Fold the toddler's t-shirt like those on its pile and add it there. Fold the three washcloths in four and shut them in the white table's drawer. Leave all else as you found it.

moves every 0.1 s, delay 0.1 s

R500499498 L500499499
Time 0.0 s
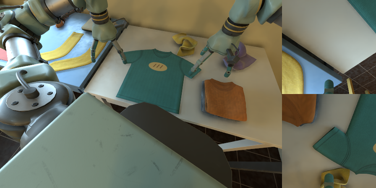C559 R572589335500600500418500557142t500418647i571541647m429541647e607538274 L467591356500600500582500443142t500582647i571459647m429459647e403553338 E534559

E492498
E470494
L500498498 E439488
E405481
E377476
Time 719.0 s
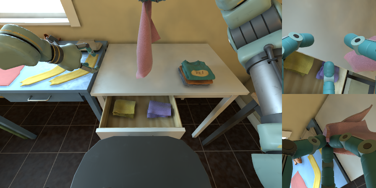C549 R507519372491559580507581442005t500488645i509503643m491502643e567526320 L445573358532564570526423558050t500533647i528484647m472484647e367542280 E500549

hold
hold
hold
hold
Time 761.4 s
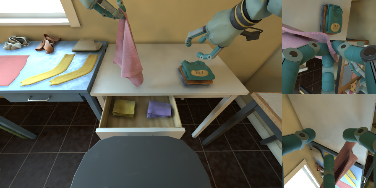C549 R551550350483574565438543434046t500470647i526516646m473515647e619541295 L482530368566564540539426555002t500512645i505496644m494495644e394522304 E500549

R500505492509486491500 L500498500504502502500
R499506492510486491500e505523497 L500498499503502502500
R499507492510486491500e505523496 L501498499504503502500
R499507491510485491500e506525496 L501498499503503502500
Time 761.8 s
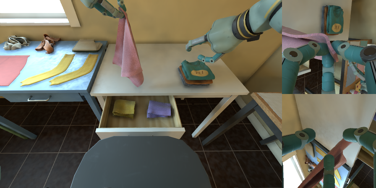C549 R553552347479569569455556430046t500470647i526516646m473515647e624546292 L484529368565564541542425550002t500512645i505496644m494495644e397521303 E500549

R499507491509485491500 L501498499503502502500
R499508491509485491500 L500498499503502503500
R499508491509486491500 L500497499504502503500
R499508491509486491500 L500497499503502502500
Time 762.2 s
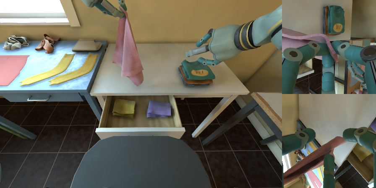C549 R553554345474564572474568431046t500470647i526516646m473515647e626554290 L484528368565564542546424546002t500512645i505496644m494495644e397521303 E500549

R499508491510485491500 L500498499503502502500
R499508492510485491500 L500498500503503502500
R499508492509485491500 L500498500504503502500
R499508492509486491500 L501498500503502502500
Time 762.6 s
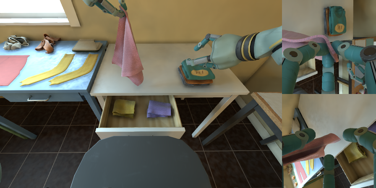C549 R553557342468559574494577437046t500470647i526516646m473515647e629561286 L485528368564564542549424542002t500512645i505495644m494495644e398521304 E500549

R499507492509487492500 L500498499503502502500
R499506492508488493500 L500498499503502502500
R499504494506490495500
R499502496504493496500 L500499499502501501500
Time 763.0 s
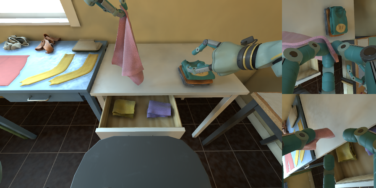C549 R552560340461554574512583445046t500470647i526516646m473515647e631567282 L485527369564564543552423538002t500512645i505495644m494495644e398521304 E500549

hold
R499499498
hold
hold
